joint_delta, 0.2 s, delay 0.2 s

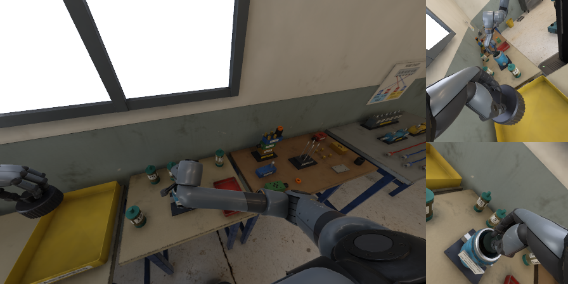R joints 32 31 -57 117 11 -82 57, 513 4 152, 4 -1 -100, 97 26 4, 5, tips 16 39 122, 25 60 124, 6 61 124, -13 57 121. L joints 91 92 -121 68 -21 78 65, 520 453 276, 3 -1 -100, -10 100 -1, 30, tips 18 -24 123, 25 -68 125, 6 -72 125, -14 -63 121. Torso joints 743. Base. Camera 134 -24 687, 73 -22 -65, -29 -96 0

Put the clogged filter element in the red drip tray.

R552487562556566398478495t506534481i498477489m500488494r500500500 L501501500501500500500485t505460483i498523492m500518493r500500500 B500500500
